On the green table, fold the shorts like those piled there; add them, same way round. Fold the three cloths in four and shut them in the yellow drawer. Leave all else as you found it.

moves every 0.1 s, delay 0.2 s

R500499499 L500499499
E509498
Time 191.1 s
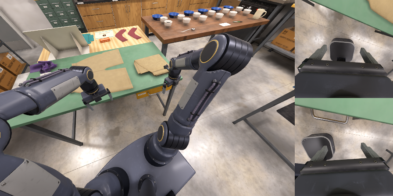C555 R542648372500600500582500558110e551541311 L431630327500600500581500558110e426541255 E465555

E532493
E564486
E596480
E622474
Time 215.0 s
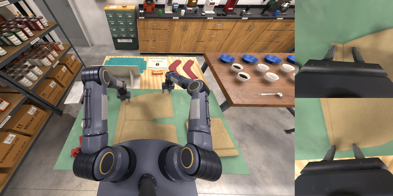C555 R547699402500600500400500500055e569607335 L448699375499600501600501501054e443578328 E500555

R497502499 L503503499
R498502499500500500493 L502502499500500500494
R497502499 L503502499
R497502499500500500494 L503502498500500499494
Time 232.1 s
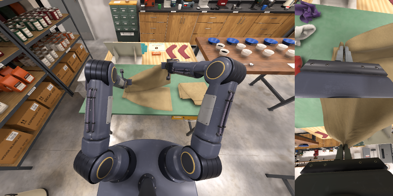C555 R539631426500553585400500500004e565559314 L453666410500567574600500500005e457564319 E500555

hold
hold
hold
hold
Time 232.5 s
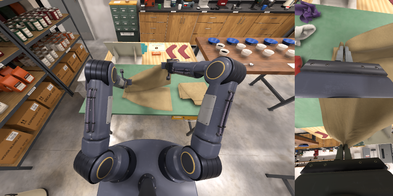C555 R539631426500553585400500500004e565559314 L453666410500567574600500500005e457564319 E500555

hold
hold
hold
R500499501502500500500 L500494506502500500500
R500500503503500500500 L500488513504500500500
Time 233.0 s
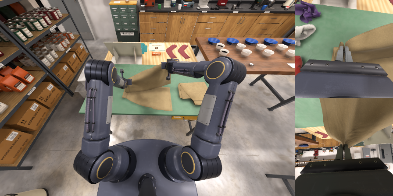C555 R539631426500553585400500500004e565559314 L453666410500567574600500500005e457564319 E500555

R500500504503500500500 L500487516504499500500
R499500504503500500500 L500486516504499500500
R500500503503501500500 L500486516505500501500
R500500503503501500500 L500487515504500501500
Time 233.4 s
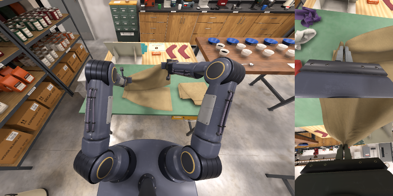C555 R539631427500550586400500500004e566560315 L453662415500564577600500500005e457564319 E500555

R500500503503500499500 L500488516504500500500
R500501504503500499500 L500490517503500500500
R499502504503500500500 L500493518503500500500
R500502504503500500500 L501495519
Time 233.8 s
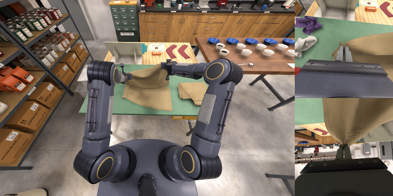C555 R539632429501547588400500501004e567563317 L453657422499559580600500500005e457565320 E500555

R500501504503500500500 L501495518502500500500
R500501503 L501495517502500500500
R500500502501500500500 L500497510
hold
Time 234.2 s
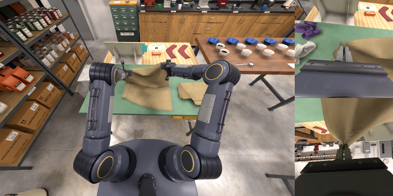C555 R539633432501543590400500501004e568566319 L453654432500557582600501500005e456571323 E500555

hold
hold
R500499498
hold
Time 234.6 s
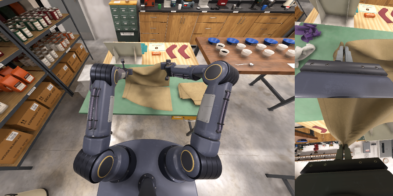C555 R539633433501542591400500501004e568567319 L453654434500556583600501500005e456571324 E500555

hold
hold
hold
hold
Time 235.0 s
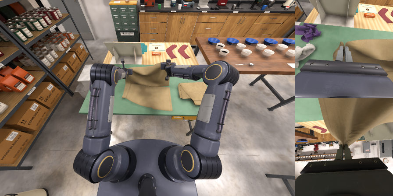C555 R539633432501542591400500501004e568567319 L453654433500556583600501500005e456571324 E500555

hold
hold
hold
hold
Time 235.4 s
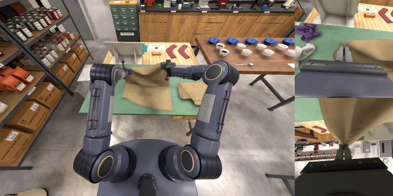C555 R539633432501542591400500501004e568567319 L453654433500556583600501500005e456571324 E500555

R501505490500501500500 L499502492
R502511481499503500500 L498506486501500499500
R502512478499504500500 L498507483
R502513478499504500500 L498508483
R502514479499504500500 L499508485
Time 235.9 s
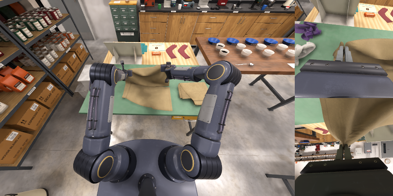C555 R540637426504543590400500504004e570566318 L453657429500556583600500500005e456570323 E500555

R501514480499504500500 L499508486
R500514480499503500500 L499508487
R500516480499502500500 L499507488
R501516480499502500500 L500507488
